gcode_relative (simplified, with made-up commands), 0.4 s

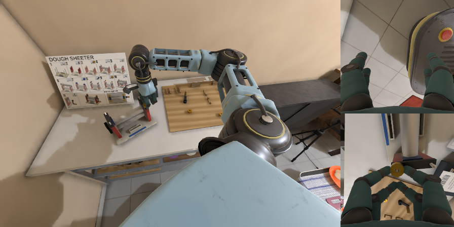R 458 -250 948, 0 0 -100, 97 -23 0, 19, tips 18 -18 130, 19 18 131, -19 5 130, -19 -6 130. L 93 290 374, 0 0 -100, 0 -100 0, 112, tips 19 66 131, 19 -66 131, -19 -66 131, -19 66 131. Base. Head -44 52. Camera 106 -53 1355, 44 -43 -78, -70 -72 0

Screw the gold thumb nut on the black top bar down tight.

T1 G91 G1 X-9.3 Y10.0 Z-0.4 A0.4 B-0.3 C-43.9 S3.6
T1 M100 (thumb) 0.0 6.1 -3.4
T1 M100 (index) 0.0 -8.5 -6.5
T1 M100 (middle) 0.0 -6.9 -7.6
T1 M100 (ring) 0.0 7.8 -7.6
